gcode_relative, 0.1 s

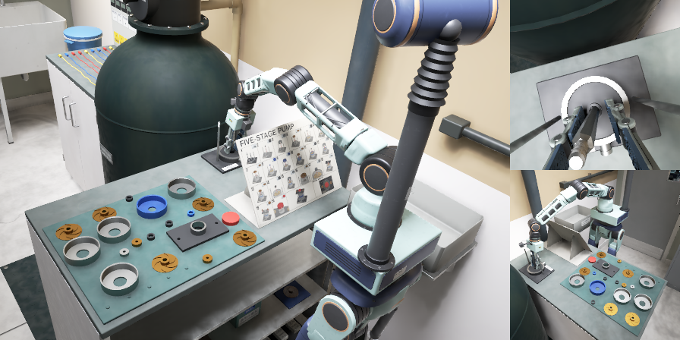R 748 -70 58, 24 0 -97, 2 -100 0, 36. Base. Camera -464 913 974, 62 -57 -55, -64 -77 8

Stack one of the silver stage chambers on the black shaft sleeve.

G91 G1 X0.0 Y0.3 Z6.0
